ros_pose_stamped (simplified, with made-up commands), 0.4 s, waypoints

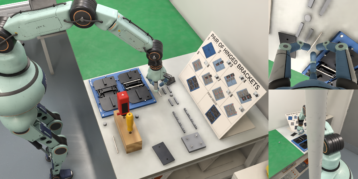R 619 -240 827, 12 0 -99, -99 0 -12, 19, tips 0 -17 133, 15 9 133, -16 9 133. Base. Camera 152 -1147 1927, 24 63 -74, 93 -36 -1
pose: {position: {x: 0.6188, y: -0.2396, z: 0.8266}, orientation: {x: -0.705, y: 0.707, z: -0.042, w: 0.042}}
gripper: {position: 0.0186}
thumb: {thumb_x: 0.0000, thumb_y: -0.0170, thumb_z: 0.1325}
index: {index_x: 0.0146, index_y: 0.0087, index_z: 0.1328}
middle: {middle_x: -0.0155, middle_y: 0.0090, middle_z: 0.1327}
base: {forward: 0.0000, left: 0.0000, turn_left: 0.000}

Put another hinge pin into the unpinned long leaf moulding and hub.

pose: {position: {x: 0.6181, y: -0.2301, z: 0.8468}, orientation: {x: -0.705, y: 0.708, z: -0.026, w: 0.028}}
gripper: {position: 0.0187}
thumb: {thumb_x: 0.0000, thumb_y: -0.0169, thumb_z: 0.1325}
index: {index_x: 0.0154, index_y: 0.0086, index_z: 0.1330}
middle: {middle_x: -0.0154, middle_y: 0.0088, middle_z: 0.1327}
